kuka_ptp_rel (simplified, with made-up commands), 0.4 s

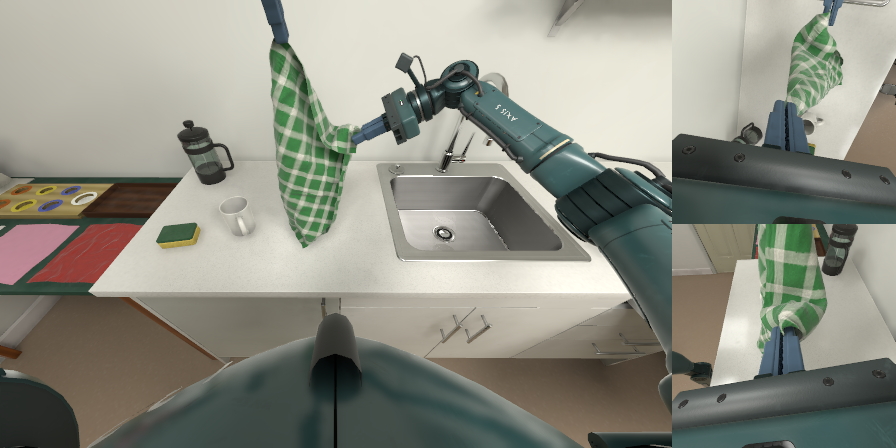R joints 79 28 -62 63 -59 71 -71, 598 -50 1199, 5 87 -49, 98 6 19, 2. L joints 136 10 -122 52 -49 82 -59, 593 90 1378, 37 -12 -92, -93 2 -38, 2. Torso joints 492. Base. Head 0 46. Camera 110 0 1421, 70 0 -72, 0 -100 0

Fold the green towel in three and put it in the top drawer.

R: PTP_REL {A1 6.65, A2 1.85, A3 -7.11, A4 -0.39, A5 -11.70, A6 1.16, A7 4.88}
R: GRIP(0.0)
L: PTP_REL {A1 -6.61, A2 5.01, A3 2.29, A4 4.94, A5 -0.34, A6 -12.21, A7 -1.13}
L: GRIP(1.8)
